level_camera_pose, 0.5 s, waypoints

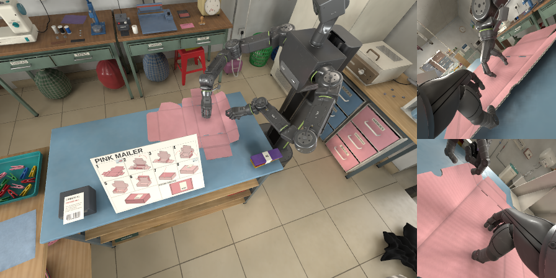R 49 942 794, -4 100 -1, 10 0 -100, 53, tips 13 6 105, 18 71 105, 4 72 105, -11 72 102, -23 74 92. L 187 908 735, -32 95 1, 95 32 -3, 24, tips 14 -14 91, 13 -65 92, 5 -36 63, -9 -34 56, -18 -33 50. Base. Camera 1777, 5 84 54, 100 -6 0
R512736448496600499510500400053t500500500i500500500m500500500r500500500l500500500 L547727434468595501595532497024t500500500i500500500m500500500r500500500l500500500 B500500500

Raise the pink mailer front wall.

R513740449496600502510502401056t497500500i503505501m498500501r500501500 L541730432469595501595531497025t499501500l500499500
